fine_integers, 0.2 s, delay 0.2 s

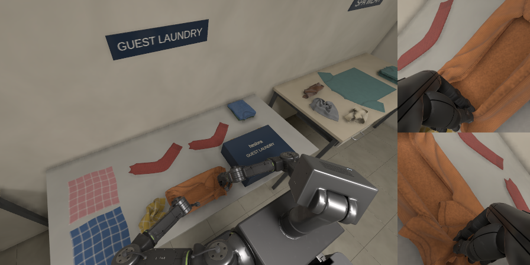R 381 -72 89, -24 -7 -97, 94 25 -25, 0, tips 14 39 104, 19 46 107, 3 39 106, -11 38 102, -23 40 92. L 382 198 69, -25 2 -97, -97 9 25, 0, tips 12 -38 104, 18 -45 106, 3 -41 105, -11 -38 102, -23 -40 91. Base. Camera 86 314 1116, 54 -34 -77, -49 -87 5
38055,-7205,8905,-18140,-23558,3052,0,1405,3881,10409,1871,4615,10663,278,3875,10615,-1079,3833,10230,-2277,4030,9202,38231,19815,6857,19979,-21858,-2759,0,1191,-3785,10430,1848,-4458,10625,332,-4143,10516,-1085,-3774,10246,-2349,-3978,9147,0,0,0

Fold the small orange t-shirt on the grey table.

41271,-7204,8445,-17769,-23075,3935,35,2078,7986,7198,1476,1688,9051,548,2441,9673,-1080,3829,10230,-2273,4028,9202,40461,19803,6502,19517,-21351,-3649,0,2062,-8057,7080,1484,-1642,9014,507,-2784,9725,-1086,-3773,10247,-2341,-4033,9146,-3,-4,-3
